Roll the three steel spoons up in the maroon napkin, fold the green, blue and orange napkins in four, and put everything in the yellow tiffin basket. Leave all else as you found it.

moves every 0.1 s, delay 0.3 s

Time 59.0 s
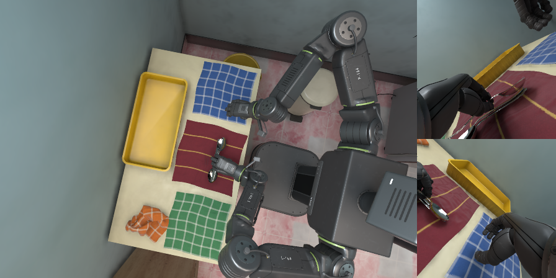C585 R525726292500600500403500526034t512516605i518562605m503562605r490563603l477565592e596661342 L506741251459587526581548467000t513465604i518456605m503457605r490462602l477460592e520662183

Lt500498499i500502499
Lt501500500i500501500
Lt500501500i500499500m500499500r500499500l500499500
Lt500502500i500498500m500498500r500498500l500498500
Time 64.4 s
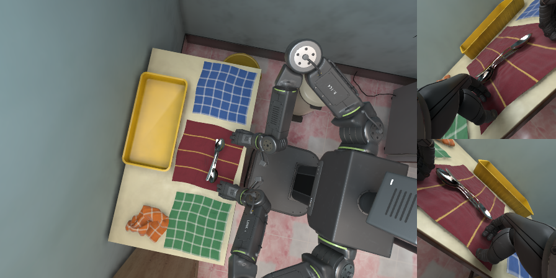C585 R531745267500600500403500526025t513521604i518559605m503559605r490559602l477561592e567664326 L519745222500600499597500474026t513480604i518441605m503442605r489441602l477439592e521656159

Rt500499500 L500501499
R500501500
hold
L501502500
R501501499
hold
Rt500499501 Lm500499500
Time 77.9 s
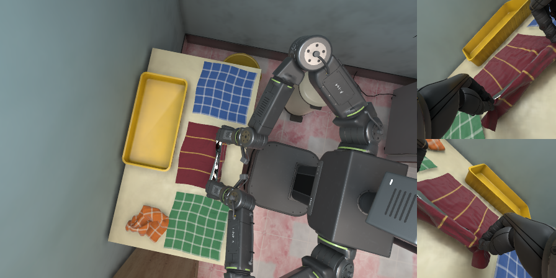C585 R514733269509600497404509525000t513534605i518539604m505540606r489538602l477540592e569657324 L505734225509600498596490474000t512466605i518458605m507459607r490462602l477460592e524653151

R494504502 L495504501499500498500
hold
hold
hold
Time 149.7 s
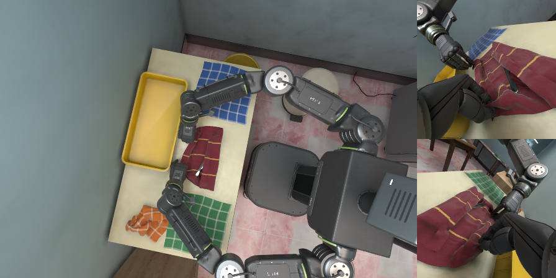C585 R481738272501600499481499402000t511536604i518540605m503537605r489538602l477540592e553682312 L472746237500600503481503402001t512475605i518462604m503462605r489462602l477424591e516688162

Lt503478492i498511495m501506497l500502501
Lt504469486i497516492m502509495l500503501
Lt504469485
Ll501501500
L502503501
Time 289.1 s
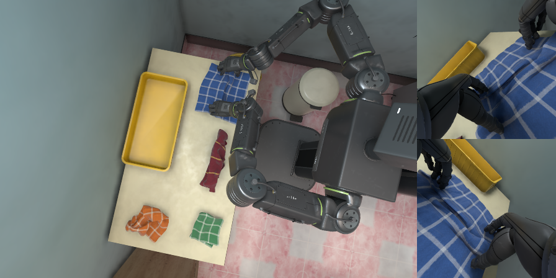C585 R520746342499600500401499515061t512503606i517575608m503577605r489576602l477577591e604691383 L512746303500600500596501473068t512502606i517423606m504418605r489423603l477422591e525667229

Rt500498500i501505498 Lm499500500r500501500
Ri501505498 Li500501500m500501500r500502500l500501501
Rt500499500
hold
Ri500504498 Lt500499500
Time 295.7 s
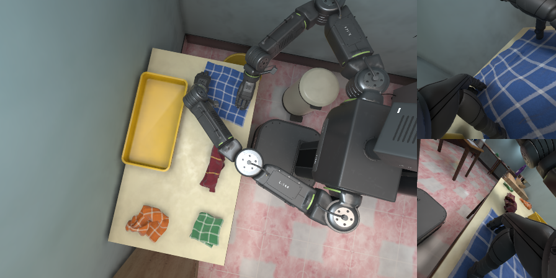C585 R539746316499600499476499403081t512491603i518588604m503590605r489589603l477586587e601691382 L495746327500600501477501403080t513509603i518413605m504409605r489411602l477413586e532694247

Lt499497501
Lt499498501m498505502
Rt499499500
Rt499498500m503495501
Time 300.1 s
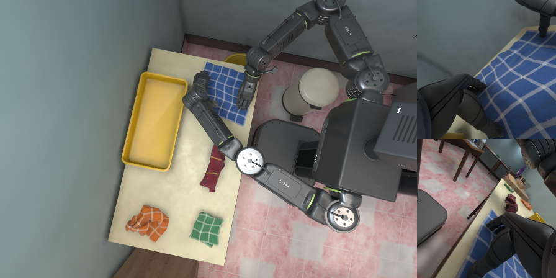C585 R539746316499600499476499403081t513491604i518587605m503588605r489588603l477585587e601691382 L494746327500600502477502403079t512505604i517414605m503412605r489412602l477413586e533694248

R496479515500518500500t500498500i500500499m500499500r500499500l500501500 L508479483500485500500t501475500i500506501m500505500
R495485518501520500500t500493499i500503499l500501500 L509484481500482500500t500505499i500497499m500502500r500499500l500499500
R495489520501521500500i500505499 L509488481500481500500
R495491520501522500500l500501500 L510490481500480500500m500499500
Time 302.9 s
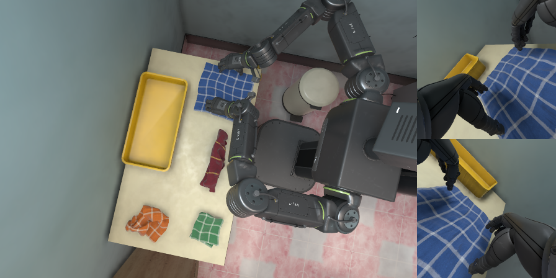C585 R520737341500600500402500520074t512496605i518582605m503583605r489582603l477582589e603687383 L509737303499600501591501458072t513503605i517421607m504417605r489417602l477418589e525661223

R501507499 L501506499e498511501
Le499506500
R501500499500500500500
hold
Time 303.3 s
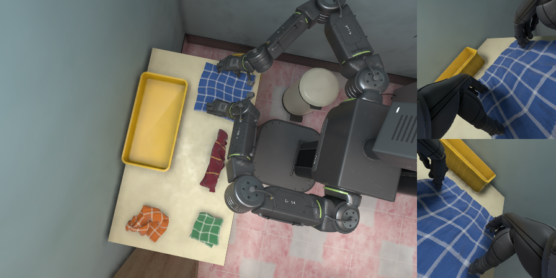C585 R519743341500600500404500527074t512496605i518582605m503583605r489582603l477582589e601690382 L510743303500600501593501463072t513503605i517421607m504417605r489417602l477418589e524667225

hold
R500501499 L501502499
R500504499 L501504499
R501506499 L501507499
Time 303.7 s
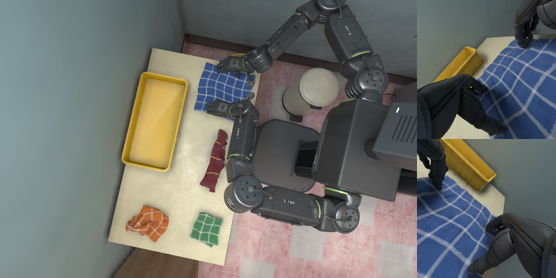C585 R519744341500600500404500527074t512496605i518582605m503583605r489582603l477582589e601690383 L510743303500600501593501463072t513503605i517421607m504417605r489417602l477418589e524668224

R501507499 L501507499
R501507499 L501507499
R501507499 L501507499
Li501496498
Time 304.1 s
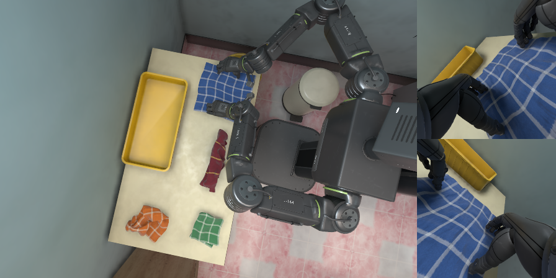C585 R519745341500600500404500527074t512496605i518582605m503583605r489582603l477582589e601691382 L510745303500600501593501463072t513503605i517421607m504417605r489417602l477418589e524669224

Li501496498
Rt500499500 Li501495497
Lt500501500i501494496
Li501496496m500501500
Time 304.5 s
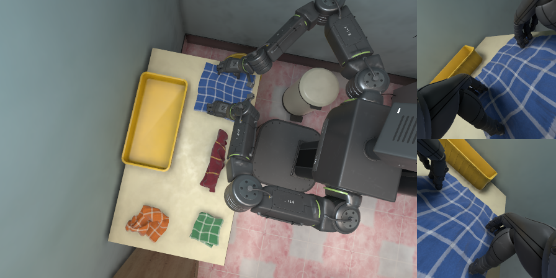C585 R520746341499600500404499527074t512497605i518582605m503583605r489582603l477582589e601691382 L510746303499600501593502463072t513503605i517420607m503417605r489417602l477418589e524670225

Li500499499
L501504499i500501502
Rt500504499i500494500m500494500r500496500l500495502 Lt500495500i499512502m500506501r500506500l500505502
Li500510501
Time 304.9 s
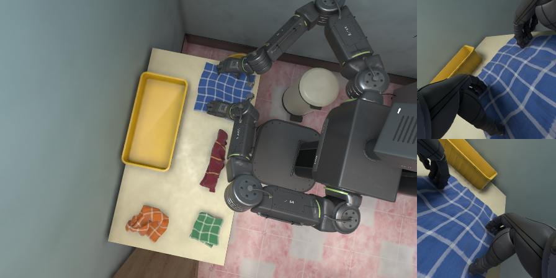C585 R519746341499600500404499527074t512496605i518582605m503583605r489582603l477582589e601691382 L510746303499600501593501463075t513504605i518415603m503417605r489417602l477418589e524671225

Rt500505500i500495500l500495502 Li500505500r500506500l500505502
Rt500507501i500494500m500494501r500496500l500495501 Lt500494500i500505500r500506500l499505501
Rt500508501i500494500m500494501l500495500 Lt500494500i500506500m500506500r500506500l499505500
Ri500494501m500494501r500496500l500497500 Lt500493500r500506500
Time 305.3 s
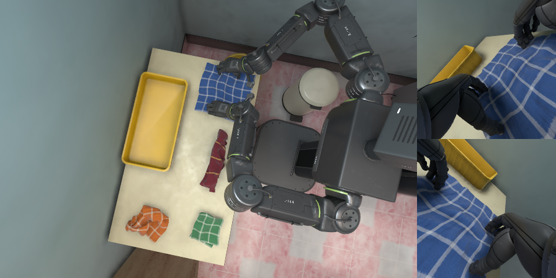C585 R519746341499600500404499527069t512498604i518578605m503580604r489579603l477576591e601692382 L510746303499600501593501463068t512502604i518424605m503418605r489422602l478424591e524671225

Rt501506500i500494500m500495500r500496500l499500499 Lt500493500i500505500m500506500r500505500
Rt501505500m500495500r500496500l499502498 Lt500493500i500505500m500506500r500505500l500503500
Rt501505500m500495500r500496500 Lt501493500i500505500r500505500l500505500
Rt501506500i500495500m500495500r500495500 Lt501493501i500505500m500505501r500505500l500505500
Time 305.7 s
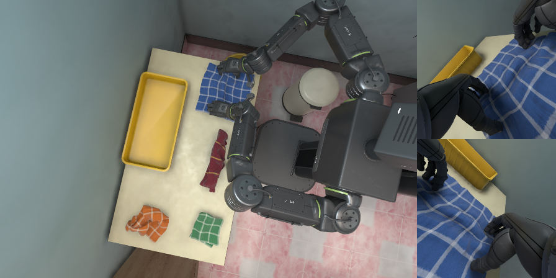C585 R519746341499600500404499527060t512502604i517572606m503575605r489575603l478568593e601691382 L511746303499600501593501463061t512499604i518429605m503422605r489429602l477430592e524671225

Rt501507500i500495500m500495500r500495500l500498499 Lt501492501i500505500m500505501r500505500l500504500
Ri500495500m500495500r500495500l500495500 Li500505500r500505500l500505500
Rt500507500i500495500m500496500r500495500l500494500 Lt500494500i500505500m500505500r500505500l500505500
Ri500495500m500496500r500495500l500494500 Li500505500m500505500r500504500l500505500
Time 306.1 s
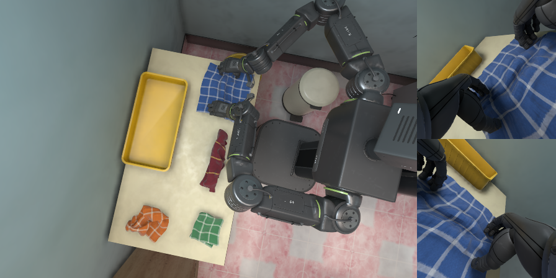C585 R519746341499600500404499527052t512504604i517568605m503570605r489569603l477570591e601691382 L510746303499600501593501463052t512495604i518433605m503427605r489435602l477435592e524671225

Rt500507500i500495500m500496500r500494500l500494500 Li500505500m500505500r500504500l500505500
Ri500495500m500496500r500494500l500495500 Lt501494500i500504500m500505500r500504500l500505500
Rt500506500m500496500r500494500l500495500 Lt501494500i500504500m500504500r500504500l500505500
Rt501506500i500495500m500496500r500494500l500495500 Lt501493500i500504500m500504500r500504500l500505500
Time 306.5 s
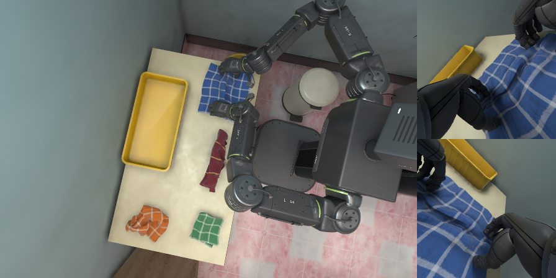C585 R519746341499600500404499527044t512509604i517565605m503565605r489563603l477562591e601691382 L511746303500600501593501463045t512493604i518438605m503433605r489441602l477441592e524671225

Rm500496500r500494500l500495500 Li500505500m500504500r500504500l500505500
Rt501506500i500495500m500496500r500494499l500495500 Lt500493500m500504500r500504500l500505500
Rm500496500r500494499l500495500 Lt500493500i500505500m500504500r500504500l500505500
Rt500505500i500495500m500496500r500494500l500495500 Lt500493500i500505500m500504500r500504500l500505500
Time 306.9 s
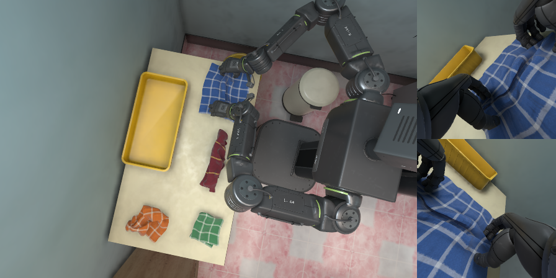C585 R519746341499600500404499527035t512513604i517561605m503560605r489555603l477556592e601691382 L511746303500600501593501463038t512490604i518442605m503438605r489446602l477447592e524671225

Rt500505500i500495500m500496500r500495500l500495500 Lt501493500i500505500m500504500r500504500l500505500
Rt500505500i500495500m500496500r500495500l500495500 Lt501493500i500505500m500504500r500504500l500505500
Rt500505500i500495500m500496500r500495500l500495500 Lt501492500i500505500m500504500r500505500l500505500
Rt500506500i500495500m500496500r500495500l500495500 Lt501492500i500505500m500504500r500505500l500505500
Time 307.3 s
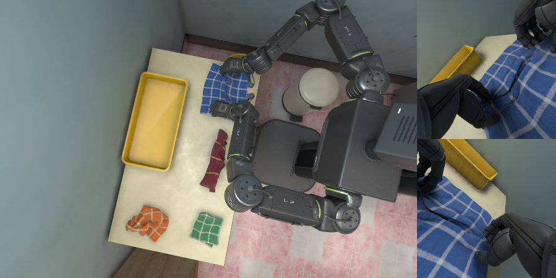C585 R519746341499600500404499527028t513516604i517558605m503555605r489549602l477550592e601691382 L511746303500600501593501463030t512487604i518447605m503442605r489450602l477453592e524671225

Rt500506500i500495500m500496500r500495500l500495500 Lt501492500i500505500m500504500r500505500
Rt500506500i500495500m500496500r500496500l501496500 Lt501496500i500505500m500504501r500505500
Rt500506500i500495500m500496500 Li500506499m500504500r500505500
Rt500506500i500494500m500496500 Li500506499m500505500
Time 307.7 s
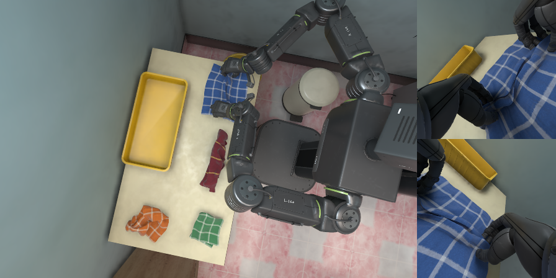C585 R520746341499600500404499527018t512521604i517552605m503550605r489542602l476543592e601691382 L511746303500600501593500462020t512483605i518453605m503448605r489457602l477459592e524671225

Rt501506500i500494500m500496500l500499500 Li500505499m500505500
Rt501507500i500494500m500496501 Lm500505500
Rt500507500i500493499m500496501 Lm500505500
Rt500507500m500495500 Lm500505500
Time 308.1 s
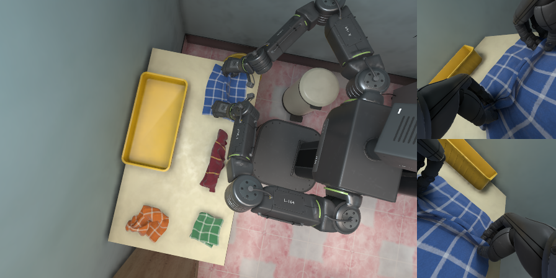C585 R520746341499600500404499527007t512526605i517546606m503545605r489539602l477540592e601691382 L511746303500600501593500462013t512483605i518460605m503453605r489462602l477461592e524671225

R500505500t500504499i500498499m500499499 Lm500505500
Rt502515495i499492497m501496498 Lt501487498i500502499m500501499
Rt503526489i498486494m501493496 Lt502475494i499507497m500502498
Rt505533484i498482491m501490495 Lt503466488i498511494m501504496
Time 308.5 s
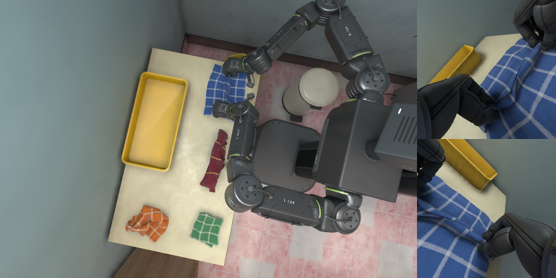C585 R520746341499600500404499527000t512529606i518542605m503541606r489539602l477540592e601691382 L511746303500600501593500462008t512483605i518464603m503460605r489462602l477461592e524671225

Lt504469487i498511494m501505497
Li498513493m500505498
hold
Lt505472488m500506498
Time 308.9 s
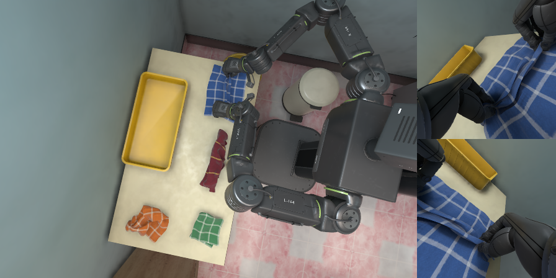C585 R519746341500600500404500527000t512530605i519541605m504541606r489539602l477540592e601691382 L511746303500600501593500462000t511473604i517464603m504462603r489462602l477461592e524671225

Lm502506498
Rt506533484 Lt505471487
hold
Lm502506497
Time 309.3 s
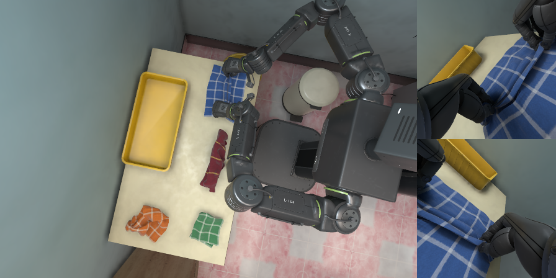C585 R519746341499600500404499527000t510530605i518541605m504541606r489539602l477540592e601691382 L511746303500600501593501463000t511472604i518463604m503463604r489462602l477461592e524671225

Rt506532484
Rt505526488i498488494m500494496r500503500l499503501 Lt504476490i498509495m501502498r500496501l499497500
R500504500t503509495i499503499m500506499r499512501l498511501 L500503499t502492497i500494501m500492501r499488501l497488501
R500502500t502492500i500516501m500515500r500518500l499519501 L500502499t502507501i501482502m500481502r499481500l498478501
R500501500t502486500i500519500m500518500r500517500l500520500 L499500499t501512501i500482501m500483501r500482500l500481500
R500499499t502483501i500520500m500516500r501510499l502512499 L499498499t501515502i499478501m502485501r501489499l502489499
R501498499t502485500i499516500m500512500r501506500 L500498499t501513501i498482500m502485500r501494500l502496499
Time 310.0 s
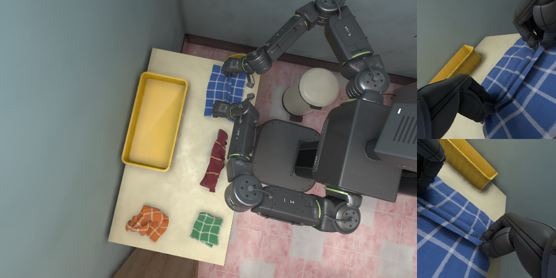C585 R520746341500600500404500527000t511532604i518542605m503545605r489546603l475546593e601691382 L511746303500600501593501463000t511470603i518460604m503458604r489455603l475453593e524671225

R501497499t501489500i499510499m500506500l501502499 L501497499t501509500i498486499m501491500
R501496499i500500501m500499501r500502500 L501496499t501506500i500498500m500498500
R501495499t500506500i500499501m500500501r500499500l500499500 Lt500499500i501504501m499503501
Rt501519498i500493500m500497500r500499500l500499500 L501497499t499496500i501506501m499503500
